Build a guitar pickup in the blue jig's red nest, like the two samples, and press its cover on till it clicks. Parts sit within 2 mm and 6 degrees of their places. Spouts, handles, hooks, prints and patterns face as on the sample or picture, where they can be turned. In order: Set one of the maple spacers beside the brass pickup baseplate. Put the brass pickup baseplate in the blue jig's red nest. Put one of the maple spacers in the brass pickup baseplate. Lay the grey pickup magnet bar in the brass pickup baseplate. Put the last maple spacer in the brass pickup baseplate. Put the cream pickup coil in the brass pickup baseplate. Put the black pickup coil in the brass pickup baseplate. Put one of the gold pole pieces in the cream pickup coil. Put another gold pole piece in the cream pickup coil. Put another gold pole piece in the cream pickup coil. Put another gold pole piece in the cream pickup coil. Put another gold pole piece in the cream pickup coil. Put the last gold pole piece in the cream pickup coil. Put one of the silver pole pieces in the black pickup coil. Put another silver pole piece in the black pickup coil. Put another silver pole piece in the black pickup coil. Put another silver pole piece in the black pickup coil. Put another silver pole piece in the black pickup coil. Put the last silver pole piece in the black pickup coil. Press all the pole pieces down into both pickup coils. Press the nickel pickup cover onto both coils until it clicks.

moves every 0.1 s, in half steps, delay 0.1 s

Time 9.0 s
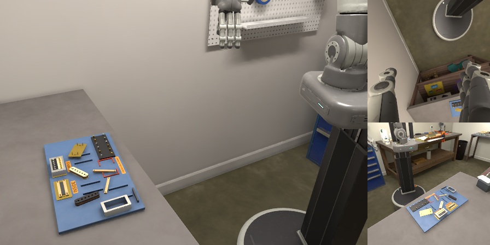C530 R545592585500600500512500401152t500408676i530590678m500590678r470590678e624488539

hold
B504500500
B514500500
B528500500
B540500500
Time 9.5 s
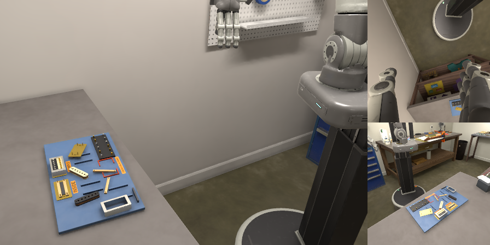C530 R539592585500600500512500401152t500408676i530590678m500590678r470590678e618488538

B550500500
B556500500
B559500500
B559500499
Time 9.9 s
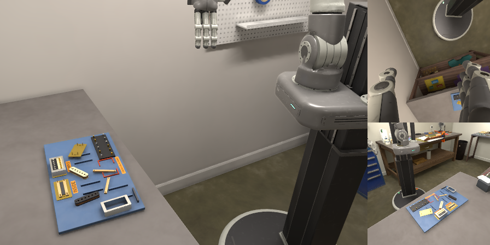C530 R515592582500600500513500401152t500408676i530590678m500590678r470590678e595488535

B556500499
B548500500
B538500500
B526500500
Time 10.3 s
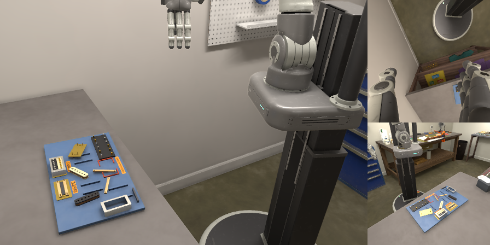C530 R493592579500600500512500401152t500408676i530590678m500590678r470590678e573488533

B513500500
hold
hold
hold
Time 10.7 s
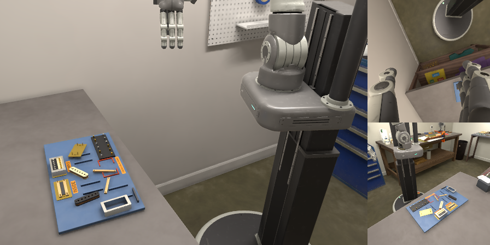C530 R491592579500600500512500401152t500408676i530590678m500590678r470590678e570488532

hold
hold
hold
hold
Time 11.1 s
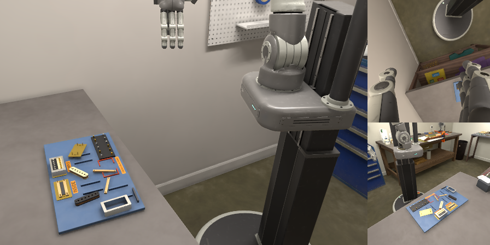C530 R490592579500600500512500401152t500408676i530590678m500590678r470590678e570488532

Ri500504499r500504499
Ri500514494r500514494
Ri500524486r500524486
Ri500520488r500520488
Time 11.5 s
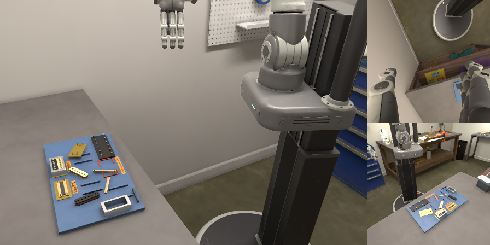C530 R490592579500600500512500401152t500408676i530604672m500590678r470604672e570488532

Ri500516489r500516489
Ri500513490r500513490
hold
hold
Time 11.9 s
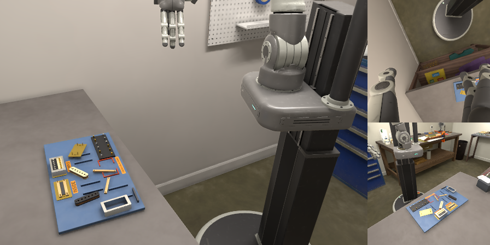C530 R490592579500600500512500401152t500407676i530623659m500590678r470623659e570488532

R496506491t500502500i500502498m500499500r500502498
R491512478t500510500m500490500
R484522457498500500500t500512500m500488500
R477532436t500510499m500489499
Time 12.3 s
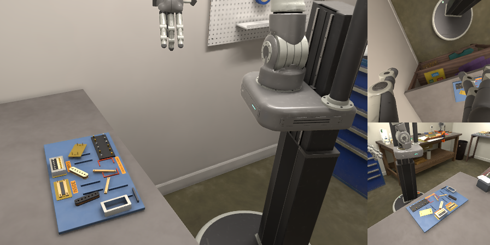C530 R488595574500600499512499401141t500416677i530624657m500581679r470624657e569488532

R469542421497500503500t500509499m500490499
R465548412t500507500m500489500
R465548410497498503500t500507500m500488500
R465548410t500507500m500488500
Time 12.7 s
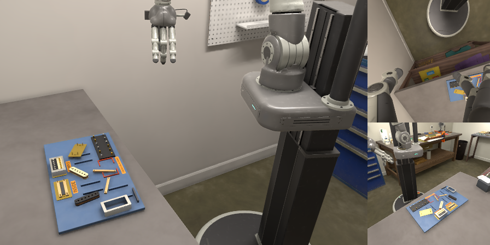C530 R481605555499600497513498401118t500425676i530625657m500567678r470625657e565488532

R465548410497500503500t500507500m500488500
R464548408495500503500t500508500m500488500
R465548410t500508499m500488500
R465548410497498503500t500509500m500488496e453520519
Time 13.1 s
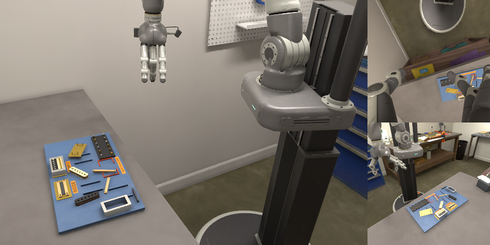C530 R473616534498600495513496401095t500434676i530625657m500552678r470625657e556491534

R464548408495498503500t500509500m500488491
R465548410t500510500m500487483
R465548410497498503500t500510500m500488487
R464548408497498503500t500510500m500490492
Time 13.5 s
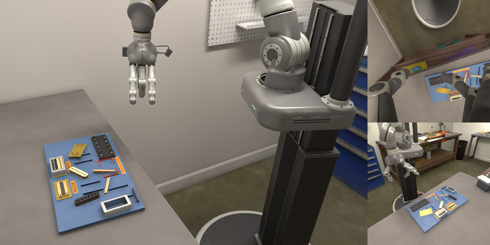C530 R465627514497600493514493401067t500444676i530625657m500534663r470625657e543497536

R464548408497500503500t500511493m500490497
R465548410495500503500t500512489m500488499
R463548410t500511485m500488500
R465548410497498503500t500512487m500495500
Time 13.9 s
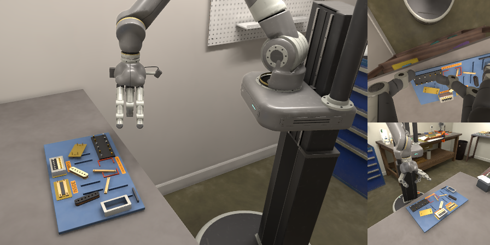C530 R457638493496599490514491401038t500460666i530625657m500521660r470625657e528504532

R465548410497498503500t500510492m500495500
R465548410495500503500t500507497
R463548410t500505500m500497500
R465548412497500505500t500505501
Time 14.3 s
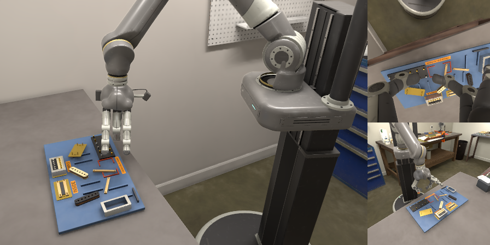C530 R450649473495599488515488402024t500470658i530625657m500517660r470625657e513514523

R469544419497498505500t500508500
R472538433497498503500
R479528454t500506500
R487520472t500505500
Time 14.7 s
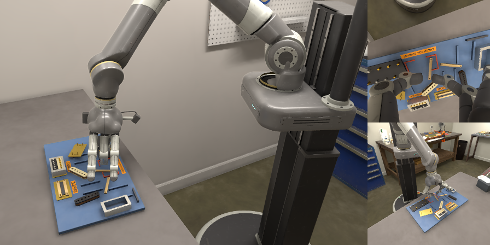C530 R444658458494599486516487402016t500477658i530625657m500516660r470625657e504523514

R495508487499500502500t500504500
Rt500501499m500498499
Rt500503498i500495504m500493497r500495504
R500500502t500501499i500500501m500498499r500500501
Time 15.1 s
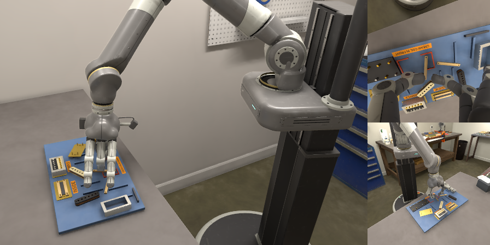C530 R443659456493599485516487402010t500480657i530623658m500514659r470623658e503524513

R500502502t500502500i500501499m500502501r500501499
R505510505t500501501
R508520508500502500500
R506524507
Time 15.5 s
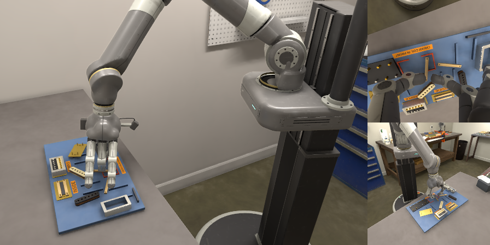C530 R444661457493599485515487402010t500482658i530624657m500515660r470624657e503524513

R505522503
R502516501
R500510500
R500506500
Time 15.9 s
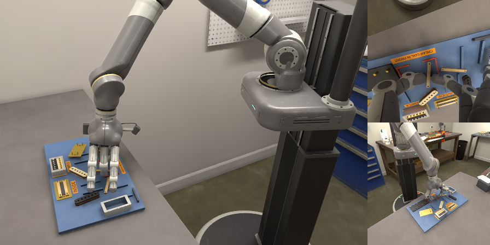C530 R444665458493599485515487402010t500482658i530624657m500515660r470624657e502526513

hold
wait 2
Rt500506500m500495500
hold
Rm500495500
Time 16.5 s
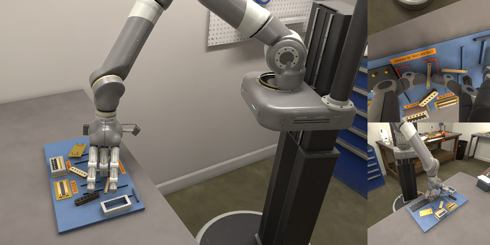C530 R444665458493599485515487402006t500484658i530624657m500513660r470624657e502526513

Rt500504500m500495500
Rt500501500m500499500
Rt500500499i500499501m500497498r500499501
Rt500502497i500494505m500495496r500494505
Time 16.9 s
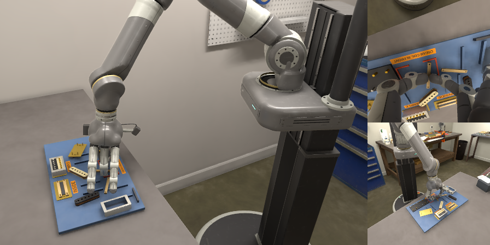C530 R444665458493599485515487402000t500487659i530624657m500511661r470624657e502526513

Rt500502498i500493506r500493506
R500496500t500503498i500492506m500495498r500492506
R500492500i500492506r500492506
R500486500i500492506r500492506
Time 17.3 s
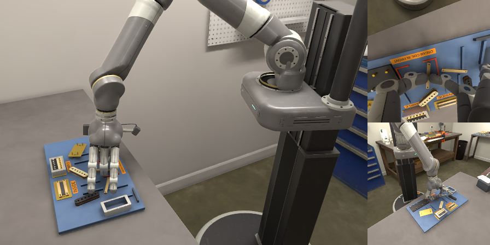C530 R444665458493599485515487402000t500486658i530616664m500510660r470616664e502526513

R500480500i500492505r500492505
R499476502500504500500i500492505r500492505
R495472505502512500500i500492505r500492505
R490474511502526500500i500493504r500493504
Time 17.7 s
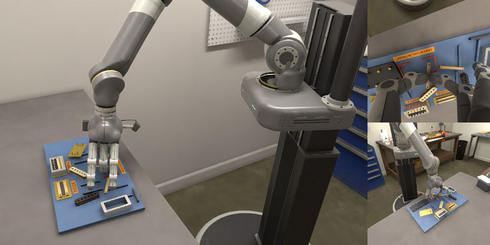C530 R444660458492599486512487402000t500486658i530606670m500510660r470606670e504523513

R483478516500542498500
R479484523501556498500
R474490531501566498500e509488477
R472494531501572498500e505494476
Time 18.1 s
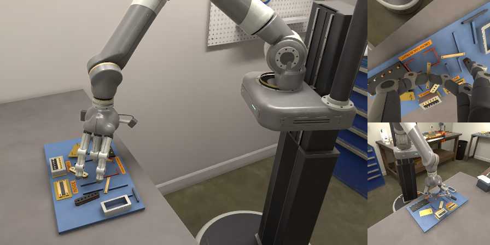C530 R440656462489599490477488403000t500486658i530601673m500510660r470601673e507519509

R470498532501574498500
R470498530500574498500
R472500531500574498500
R473500533501572498500
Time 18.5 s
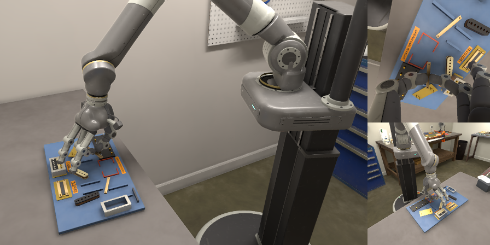C530 R433656469488599497428489432000t500486658i530601673m500510660r470601673e507519502

R470500532500572498500
R470500530500574498500
R470500532500574498500
R470500532498572499500
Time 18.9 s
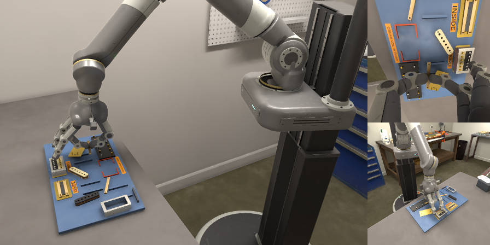C530 R427656477490599503402491482000t500486658i530601673m500510660r470601673e505522497

R471500534498572500500
R471500534498572500500
R470500532498572500500
R470500532498572499500
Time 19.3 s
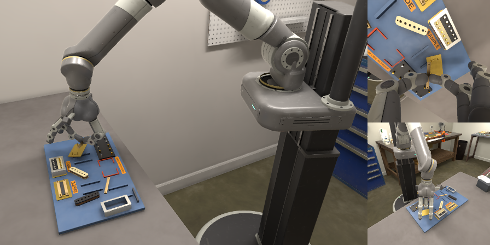C530 R420656484493600506408491537000t500486658i530601673m500510660r470601673e502527493

R470500532498572500500
R471502534498572500500
R471504534498574500500
R472510531499570502500e480534503
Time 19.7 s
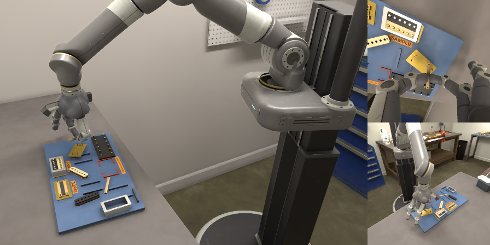C530 R414656491498600507442493581000t500486658i530601673m500510660r470601673e498534491

R475518526499560502500
R481526523499546502500
R487534515499530502500
R494534508500516502500
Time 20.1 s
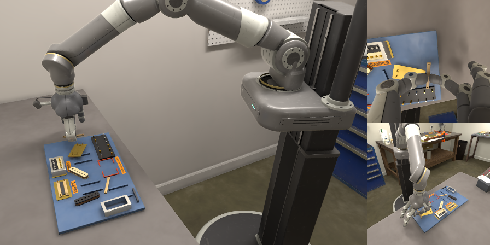C530 R409661496499600506481494598000t500486658i530601673m500510660r470601673e494542492

R499526502
R500516500500502500500
R500510500
R500506500
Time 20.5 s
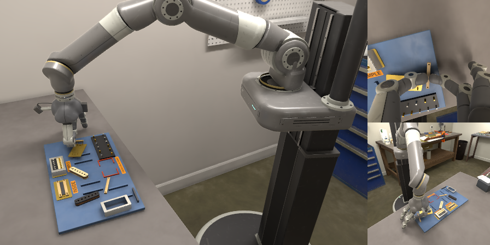C530 R408666497500600506486494599000t500486658i530601673m500510660r470601673e493545492

hold
hold
hold
Rt500502499m500496498
R500498500t500501499m500499499
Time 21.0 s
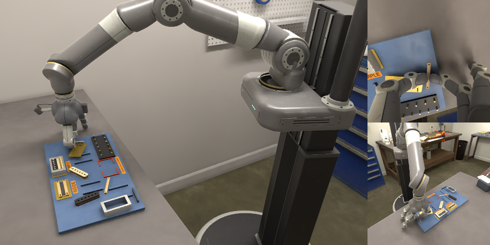C530 R408666497500600506486494599000t500486658i530601673m500510660r470601673e493545492

Rt500499500m500501500
R500496500t500498500m500502500
R500492502t500497500m500503500
R500484502t500498500i500511494m500504500r500511494
R500476500i500516490m500502500r500516490
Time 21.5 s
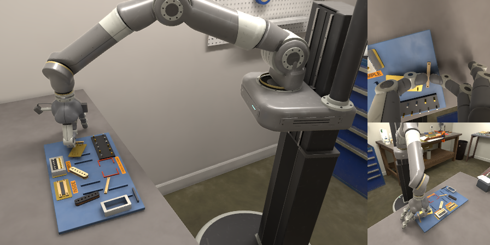C530 R409665497500600506486494599005t500484658i530601673m500512660r470601673e493544492

R500474500i500516489m500501500r500516489
R500484500i500513490r500513490
Ri500509493r500509493
hold
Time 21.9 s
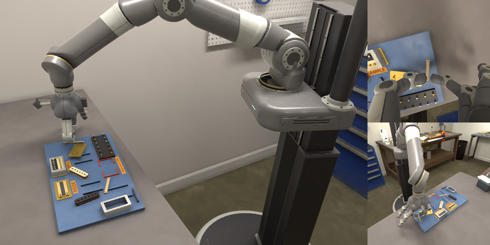C530 R409661497499600506486494599007t500484658i530620660m500514660r470620660e494542492

Ri500502498r500503498
R500496500500498500500t500496500i500501499m500504500
R501488498498492500500t500488500m500512500
R504480493498482500500t500483500m500517500r500501499
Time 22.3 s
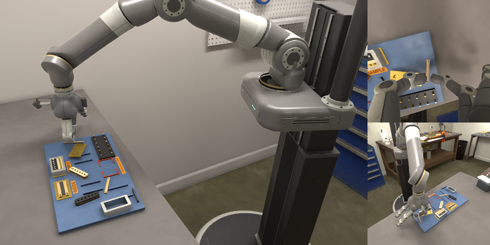C530 R408660497499600506485494599011t500482658i530624657m500516660r470623658e494541492

R507480488498466500500t500486500
R510484483497450503500
R511488479494438501500
R513492476494430501500t500498501
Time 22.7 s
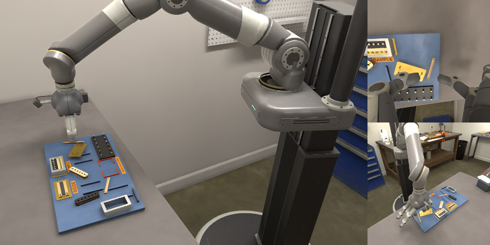C530 R410656494497600503455496589040t500467657i530625657m500531660r470623659e497535495

R515498476492426500500t500499501
R514498474491426498500
R513502476493426497500
R513506474493428497500
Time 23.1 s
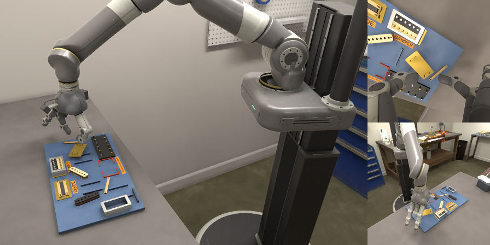C530 R413655488497600496414500551042t500466658i530625657m500531660r470623659e497533502

R511510477493434497500
R510512481495444497500
R507516488497460497500
R504518491498476499500
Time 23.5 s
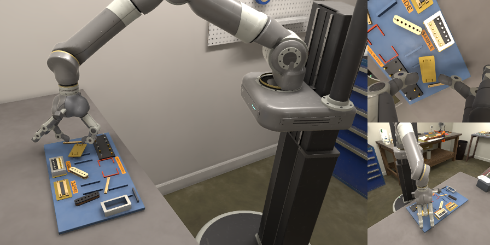C530 R416658483502600492400503506042t500466658i530625657m500531660r470623659e496536505

R501514496500490498500
R500504500500498500500
hold
hold
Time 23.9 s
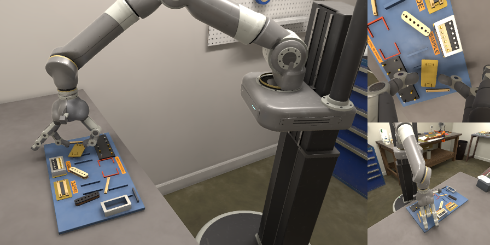C530 R416660482503600492400503498042t500466658i530625657m500531660r470623659e495537505

R500508500
R500518500
R500522500
R500518500
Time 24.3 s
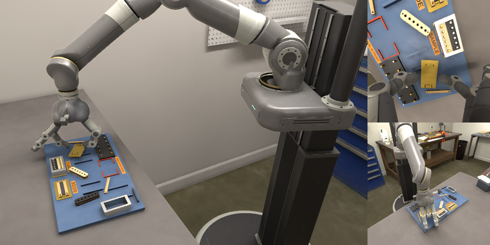C530 R416663482504600492400503499042t500466658i530625657m500531660r470623659e494539505

R500512500
R498508500
hold
hold
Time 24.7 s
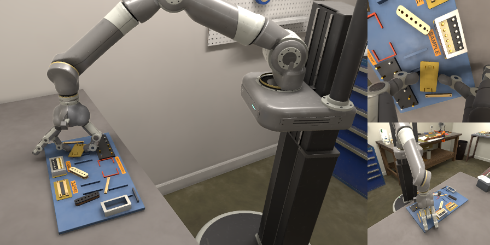C530 R416665482503600492400503499042t500466658i530625657m500531660r470623659e493541505

R502500500
hold
Rt500506500m500495500
hold
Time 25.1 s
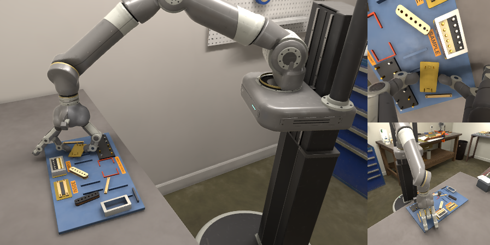C530 R416665482503600492400503499040t500467658i530625657m500531660r470623659e494541505

R500500500t500506500m500495500
Rm500495500
Rt500499499m500497498
Rt500502498i500495504m500492496r500499501
Rt500505496i500493506m500488494r500495504
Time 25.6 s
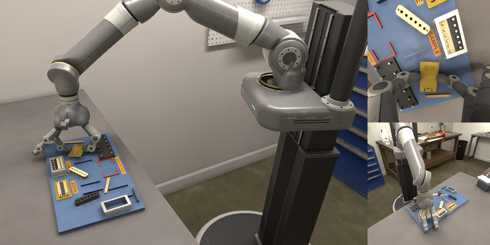C530 R416665482503600492400503499034t500470658i530624657m500527661r470623659e493541505

Rt500507497i500493506r500491507
Rt500508497i500492506m500488495
R502494500i500492506r500492506
R502486500i500492506r500492506
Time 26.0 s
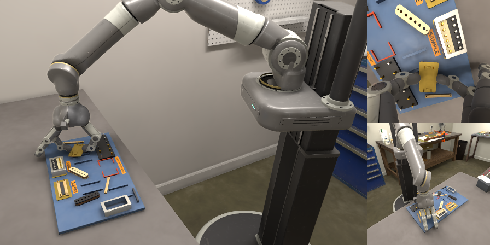C530 R416665482503600492400503499033t500470658i530615665m500526660r470618662e494540505

R500476500i500492505r500492506
R500470500500502498500i500492505r500492505
R502470500500508500500t500508496i500493504r500492505
R507474496500518500500i500493504r500493504
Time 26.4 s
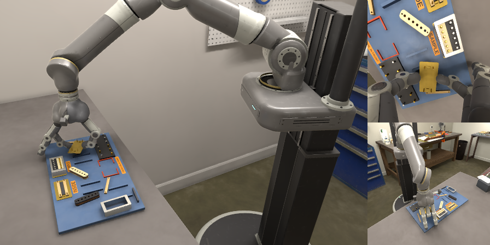C530 R416660482503600492400503500033t500470658i530605671m500526660r470608670e495537505

R514478491502536500500r500493504
R522484487502554501500
R527488483504566501500i500497501r500495502e524460472
R529492483504574501500
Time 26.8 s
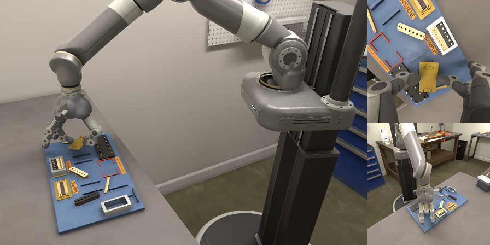C530 R420656480500600492405502532033t500470658i530600674m500526660r470601674e500529500

R531496483504576501500i500497501r500497501
R530498481506578499500i500497501r500496501
R530498481506578499500
R530500481506578499500
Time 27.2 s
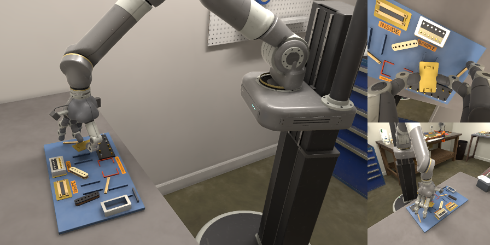C530 R426655476497600497440500580033t500470658i530596676m500526660r470595676e505523489

R529498483506578499500
R529498483503578497500
R529500483503576495500
R529500483503576495500
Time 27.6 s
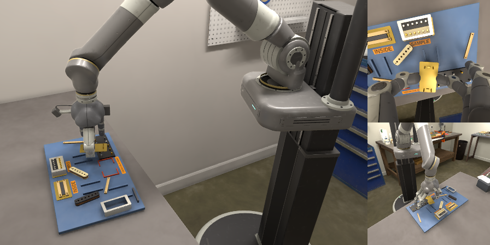C530 R433655473498600502496498600033t500470658i530595676m500526660r470594676e509522477

R528500481503578495500
R528500481503578495500
R529502483503578495500e511504469
R529506485501576496500e511504475
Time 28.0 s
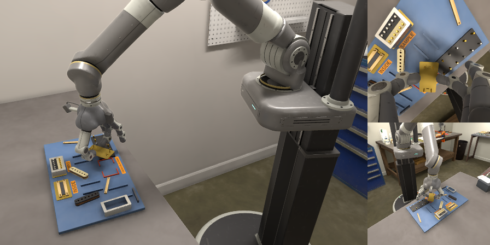C530 R439656468504600504553495584033t500470658i530595676m500526660r470594676e513523469

R525510486499568496500
R522514487499558496500
R514522491499542496500
R509526496500524498500
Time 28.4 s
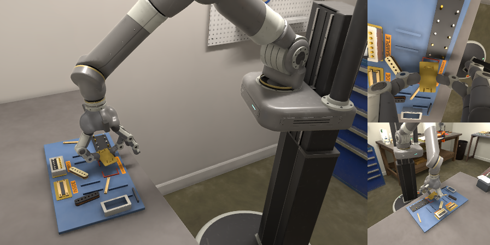C530 R445658465508600501587493549033t500470658i530595676m500526660r470594676e514525464

R504524499500510500500
R502518500
R500510500
R500502500500500500500
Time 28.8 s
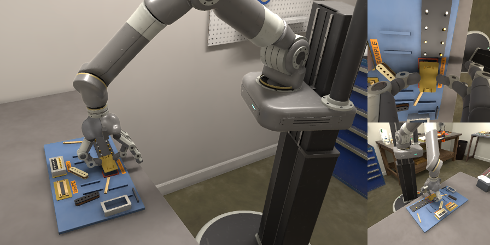C530 R446663465508600500590493542033t500470658i530595676m500526660r470594676e512527463

hold
hold
Ri500507497m500488496r500504498
Ri500508496r500508496
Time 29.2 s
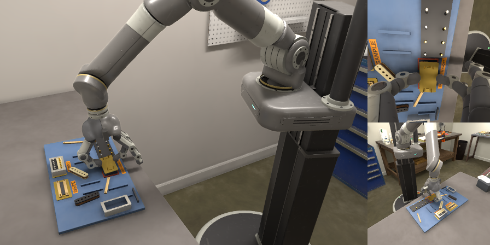C530 R446663465508600500590493542033t500470658i530596675m500526660r470595676e513527463

Ri500508496
Ri500507496m500488495r500508496
Ri500507496r500507496
Ri500507495r500507496
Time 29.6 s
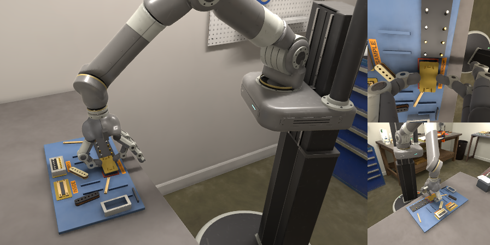C530 R446663465508600500590493542033t500470658i530606670m500526661r470604671e513527463

Ri500507495r500507496
Ri500507495r500507495
hold
hold
